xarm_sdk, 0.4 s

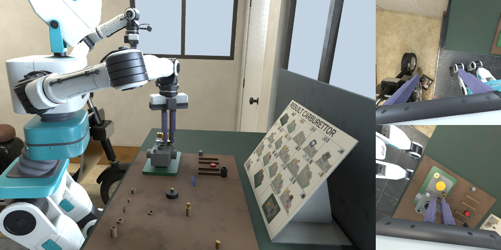R 435 -141 111, 0 0 -100, 99 11 0, 13. L 336 414 318, 0 0 -100, 0 -100 0, 128. Base. Camera 293 -1062 455, 21 93 -29, 98 -22 2
right.set_servo_cartesian([434.6, -140.5, 111.4, 179.9, -0.3, 96.6])
right.set_gripper_position(85)
left.set_servo_cartesian([336.3, 413.6, 317.6, 180.0, 0.0, 0.0])
left.set_gripper_position(850)
base.move(0.0, 0.0, 0.0)

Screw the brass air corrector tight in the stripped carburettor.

right.set_servo_cartesian([434.8, -140.3, 111.5, 179.9, -0.3, 73.5])
right.set_gripper_position(3)
left.set_servo_cartesian([336.5, 413.4, 317.8, 180.0, 0.0, 0.0])
